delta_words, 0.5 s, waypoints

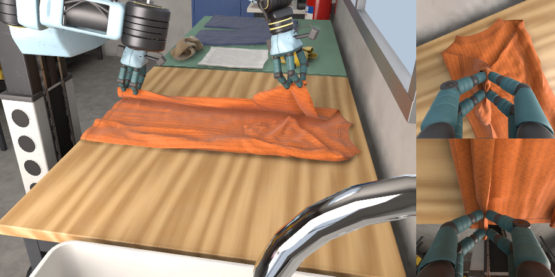R -236 444 1155, -22 97 5, -20 0 -98, 1, tips 19 -10 129, 19 7 128, -19 8 128, -19 -8 129. L 221 372 1001, 27 94 -19, -57 0 -82, 0, tips 18 10 129, 19 -6 127, -19 -8 128, -19 8 128. Base. Camera 1335, 0 47 88, 100 1 0

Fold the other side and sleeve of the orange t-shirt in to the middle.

R left 2 down 9 near 11 tipright 1 close 1t500508497i500488494m500488494r500513494 L left 6 down 35 near 35 tipaway 1 cw 7 tipleft 1t500479488i500527481m500530480r500470480 B500500500
